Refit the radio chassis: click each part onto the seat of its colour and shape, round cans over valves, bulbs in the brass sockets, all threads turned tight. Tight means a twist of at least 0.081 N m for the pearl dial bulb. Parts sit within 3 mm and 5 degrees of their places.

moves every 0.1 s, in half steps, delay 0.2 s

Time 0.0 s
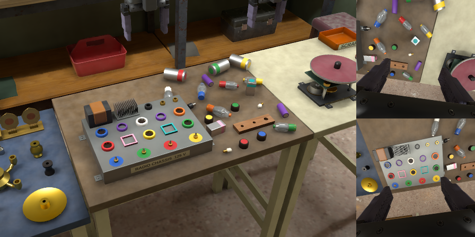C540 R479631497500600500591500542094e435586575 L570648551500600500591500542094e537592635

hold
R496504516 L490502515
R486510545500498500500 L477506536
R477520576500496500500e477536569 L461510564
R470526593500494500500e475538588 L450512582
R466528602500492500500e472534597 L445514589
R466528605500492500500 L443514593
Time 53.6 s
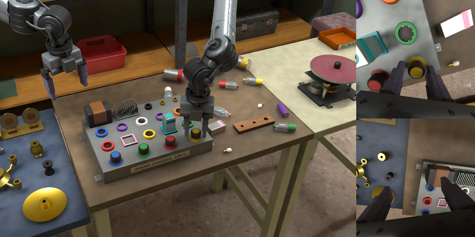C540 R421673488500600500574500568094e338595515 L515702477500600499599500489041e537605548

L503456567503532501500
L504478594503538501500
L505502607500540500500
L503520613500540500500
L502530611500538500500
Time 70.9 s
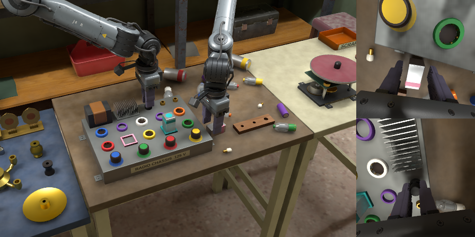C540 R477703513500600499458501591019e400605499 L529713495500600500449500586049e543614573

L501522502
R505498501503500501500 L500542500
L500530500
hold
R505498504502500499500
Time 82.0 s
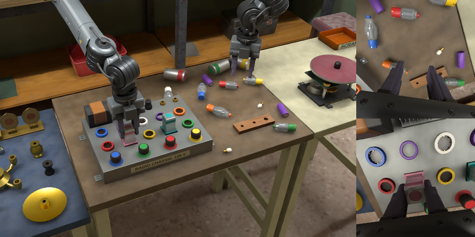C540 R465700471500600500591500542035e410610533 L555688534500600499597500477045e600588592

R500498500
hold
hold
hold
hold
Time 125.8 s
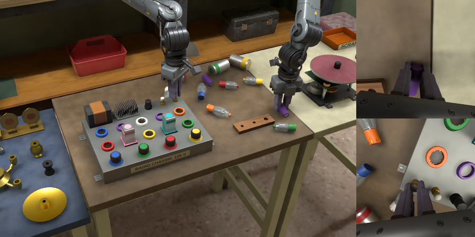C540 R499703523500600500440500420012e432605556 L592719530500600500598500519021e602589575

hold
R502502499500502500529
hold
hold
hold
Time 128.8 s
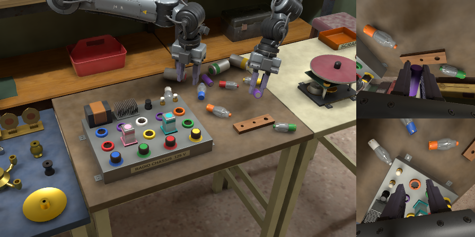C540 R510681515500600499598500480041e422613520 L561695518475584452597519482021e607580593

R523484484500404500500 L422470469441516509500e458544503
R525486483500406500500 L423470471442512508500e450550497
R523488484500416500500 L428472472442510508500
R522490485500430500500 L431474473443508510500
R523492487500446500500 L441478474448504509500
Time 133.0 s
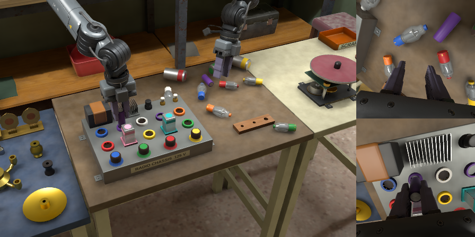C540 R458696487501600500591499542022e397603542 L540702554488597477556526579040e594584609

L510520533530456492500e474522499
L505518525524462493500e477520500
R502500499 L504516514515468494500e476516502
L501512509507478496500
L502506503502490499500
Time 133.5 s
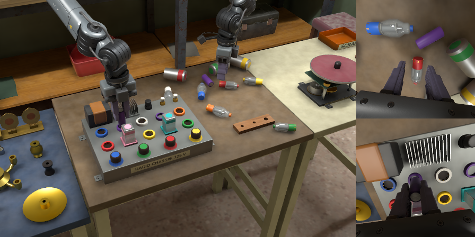C540 R458696487501600500591499542022e397603542 L542707562500600499520501598040e587590610

hold
hold
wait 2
R500502500
R499504498
R499508498
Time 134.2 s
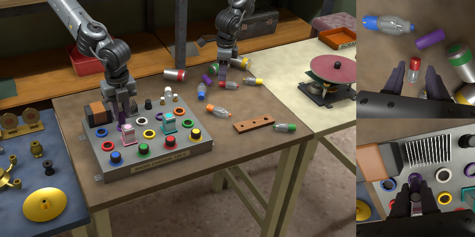C540 R458696487501600500591499542022e397603541 L542708562500600500516500599040e586590611

R500510500
R500516500
R500522500
R500520500 L500500500
hold
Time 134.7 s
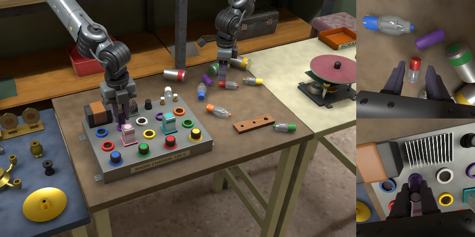C540 R458698487500600500591499542022e398604541 L542708562500600500516500599040e586590611

hold
hold
R500522500 L502512499
R500526500 L503528501500498500500
R500528500 L502536499
L504536500
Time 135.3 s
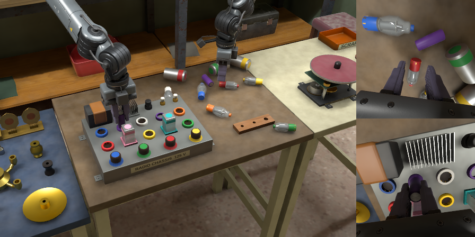C540 R458699487500600501591499542022e398604540 L542710562500600500516500599040e584592610

R500516500 L503530498
R500508500 L503522501
R500500500 L501512502
R500492500
R500490500
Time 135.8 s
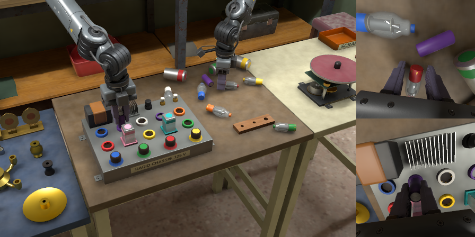C540 R458700487500600501591500542022e398604540 L542719562500600500515500599040e580595608

hold
L500500500
L500500500500500500460
hold
hold
hold
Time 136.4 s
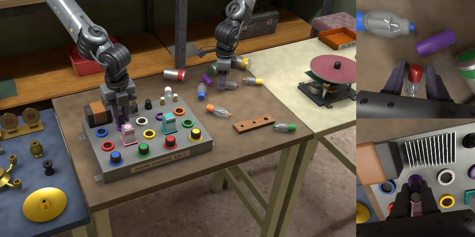C540 R458700487500600500591500542022e398604540 L542718562500600500515500599040e580595608

hold
hold
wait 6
L497504499
hold
hold
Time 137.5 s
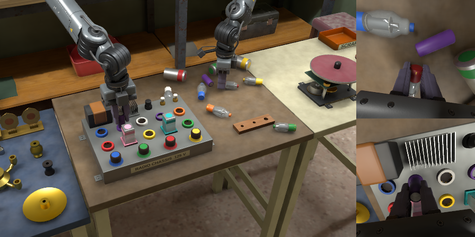C540 R458700487501600500591499542022e397604540 L542719562500600500515500599022e580595608

R500490500500500500510
hold
hold
hold
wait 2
R500492500
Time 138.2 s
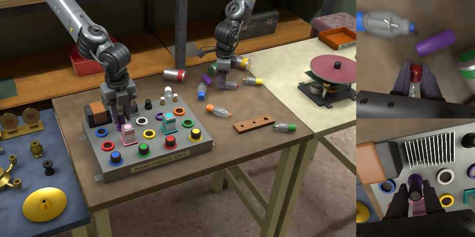C540 R458698487501600500591499542032e397603541 L542719562501600500515500599022e580595608

R500476500
R500466500
R500466500
R498474501
R497486499
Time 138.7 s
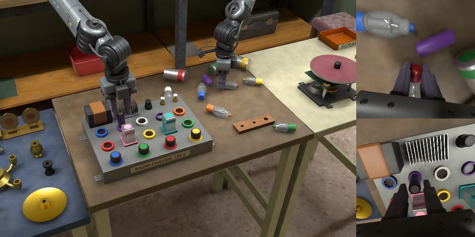C540 R458692487501600500591499542032e397602544 L542719562501600500515500599022e580595608

hold
hold
R500500500501500502468
hold
hold
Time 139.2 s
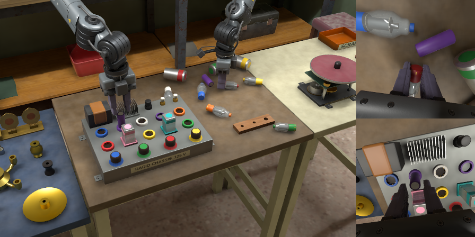C540 R458690487500600500591500542032e398602545 L542719562501600500515500599022e580595608

hold
hold
hold
hold
hold
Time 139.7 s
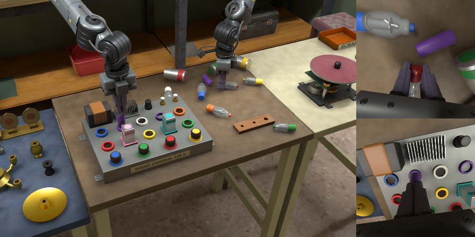C540 R458690487500600500591500542000e398602544 L542719562501600500515500599022e580595608

R499504498
R499510498
R498514501
R498516501
R500518500
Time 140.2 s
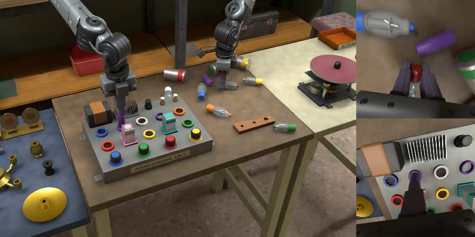C540 R458692487500600501591500542000e398603544 L542719562501600500515500599022e580595608

R500522500
R500526500
R500530500
R500526500
R500518500
R500510500
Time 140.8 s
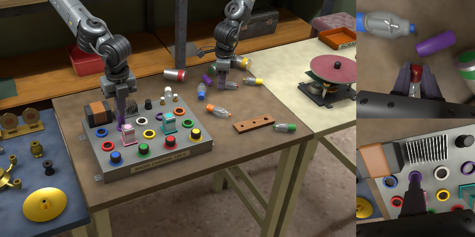C540 R458693487500600501591500542000e398603543 L542719562501600500515500599022e580595608

R500504500
R499502498
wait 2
R499494498
R499488498
R500490500
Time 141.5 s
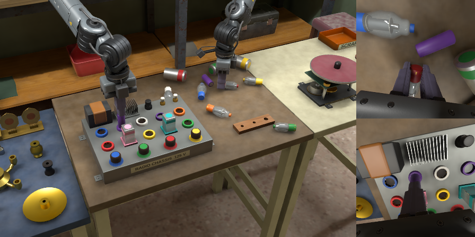C540 R458693487500600501591500542000e398603544 L542719562500600500515500599022e580595608

hold
hold
hold
R500500500500500500540 L499474494
R500500500500500500540 L497446488498502501500e527478510
R501500502500500500540 L495446480497516502500e533478502
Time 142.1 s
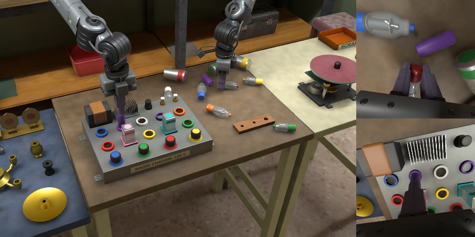C540 R458691487500600500591500542000e398603544 L542718562500600500515500599022e581594609

R500500500500500500540 L492458470490532503500
R499500498500500500540 L487464457479544508500
R500500500500500500536 L485464451469550511500
L486468448464552509500
R500498500 L482470446461552504500
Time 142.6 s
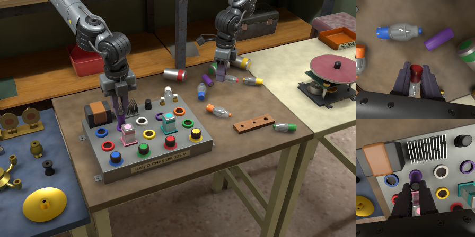C540 R458691487500600500591500542032e398603544 L540705554494599489541513590022e591588607

R501484502 L481472444457552502500
R507468505500498500500 L484474445456550500500
R527462510500490500500 L485476446454546497500
R544462516500482500500 L485478446452544493500
R559464522500476500500 L482478446451544491500
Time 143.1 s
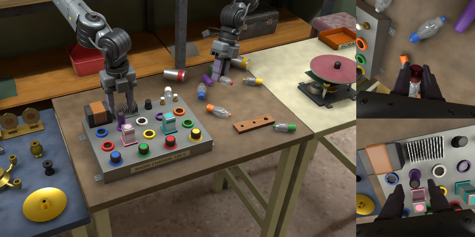C540 R459686488500600500590500543046e398602545 L535696538478588458576542549022e596586605

R569472527500474500500 L482476446448540491500
R576478528500474500500 L485476446446536487500e493516481
R580482530500474500500 L484478449444534484500e489522476
R582484529502474499500 L483478447443530482500
R582486529502476499500 L483478447443526482500
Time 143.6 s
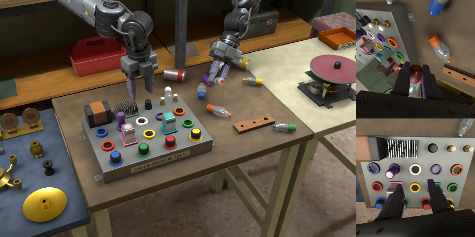C540 R478678494500600500577500563046e400606533 L531690523464563431590543493022e594589600

R581490532500476500500 L484478449441520481500
R581492527500476500500 L484478449439516482500
R580492526502476499500 L483480454445512485500
R580494526502476499500 L486482460450508490500
R575496521500478500500 L490486467461502500500
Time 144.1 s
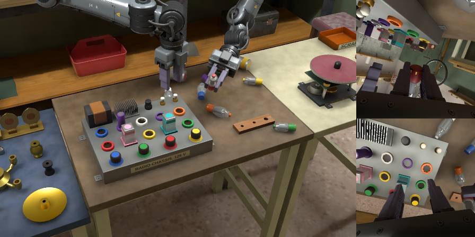C540 R500674502499600500560500580046e416612524 L526684509456525414590512457022e584600593

R566498515500482500500 L490490475473500509500
R560500507501488497500 L493494488485500506500
R553502499
R542504492
R530504487500500500460
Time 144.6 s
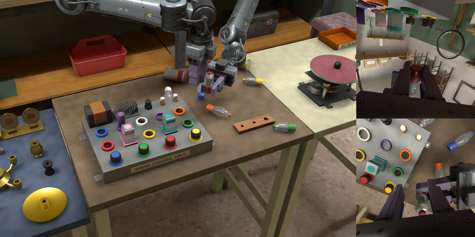C540 R519674506500600500546500589046e432613520 L523681502454500411589499454022e573606589

R516504491500500500460
R505500497500500500460
R498500501500500500461
hold
hold
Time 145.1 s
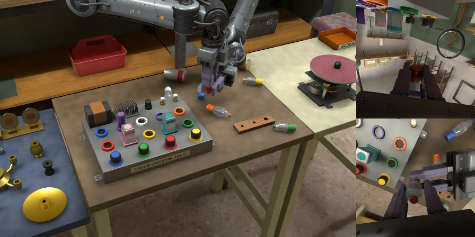C540 R525675504500600500546500589027e436613518 L524681503454500411589500454022e573606589

R501500502
hold
hold
hold
hold
L498500497501500502515
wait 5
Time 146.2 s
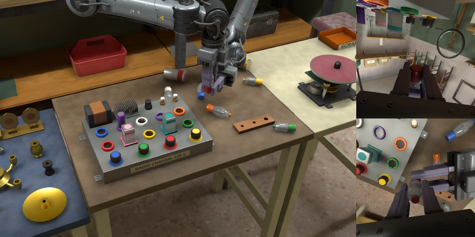C540 R525675504500600500546500589027e437613518 L524681503454500411589500454024e572606589

hold
hold
R487498489 L506500510502500499503
R465498472500498500500 L515502526503500498500
R438498457500496500500 L524508542511500491500
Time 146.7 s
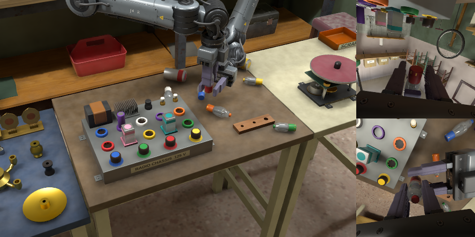C540 R524674504500600500546500589027e435613519 L524681503454501411589500454040e573606589

R413496449500496500500 L531514546522502478500
R396498444500496500500 L542518552527504466500
R391500443498494501500 L552522558528506456500e586442513
R389502444 L553526564527510450500
R391504443501496502500 L557526562526514448500
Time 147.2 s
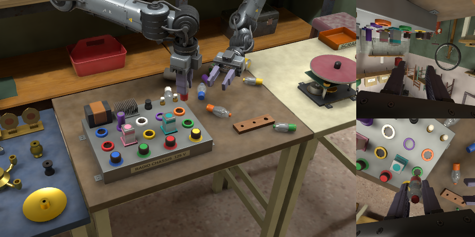C540 R499674490501600500542499591027e419612528 L534685517456529415586488451040e591594595

R391510443501494502500 L558526564526518448500
R392514445 L560526564525522451500
R392520445498496501500 L559526563526526453500
R393530446498494501500 L558526564527528454500
R403542452e491500492 L558526561527530454500
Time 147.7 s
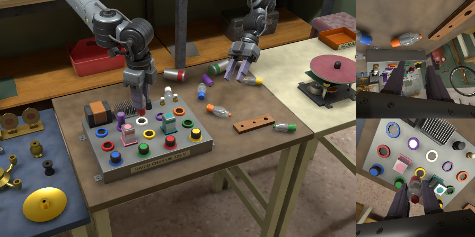C540 R469677474500600501538499593027e414609541 L550692535466568435563465430040e606579597

R420556461500496500500 L559528563529532458500
R447560473 L558526561529534462500
R477556488 L557526562530538464500
R494544497 L556526560531540466500
R499526498 L553524555531540470500
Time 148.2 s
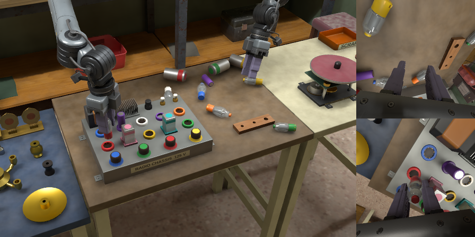C540 R450692465500600501535499594027e408609535 L567700552482592466521470407040e613570596

R501514502 L548524551531538473500
R501512502 L541524543529536479500e503508473
R500516500 L528522532523532484500e500512472
R502522499 L518518520515526489500
R502522503 L510512513509518495500
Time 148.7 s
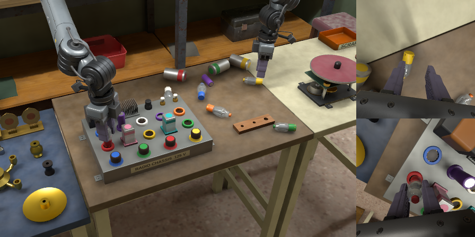C540 R450697465500600500535500594027e405608531 L579706565498600496482495402040e614571590

hold
R502512503501498497500 L503502501502502499500
L500500500
hold
R501516502 L500506500500496500500
